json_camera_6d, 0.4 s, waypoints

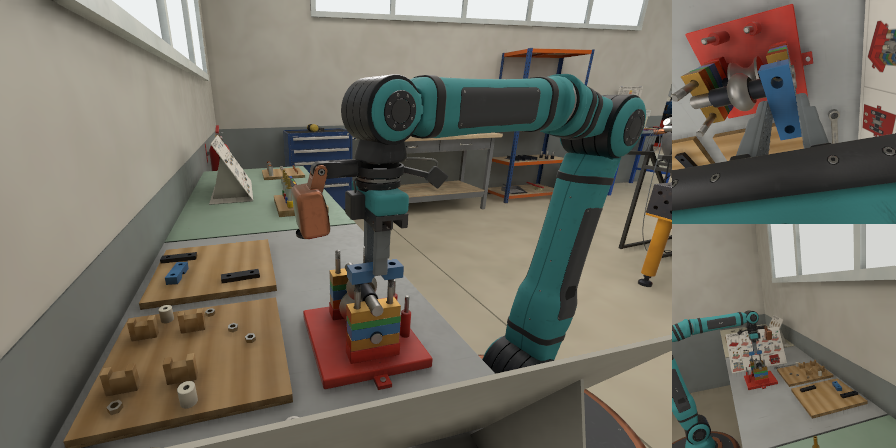R 62 59 534, 1 94 34, 25 32 -91, 28. Base. Camera 1282, -1 -94 -34
{"arm": {"position": [0.062, 0.059, 0.534], "rotation": [0.968, -0.095, 0.232, 0.250, 0.324, -0.912], "gripper": 0.028}, "base": [0.000, 0.000, 0.000]}

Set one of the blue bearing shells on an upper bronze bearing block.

{"arm": {"position": [0.062, 0.064, 0.538], "rotation": [0.970, -0.090, 0.226, 0.243, 0.326, -0.914], "gripper": 0.000}, "base": [0.000, 0.000, -0.001]}
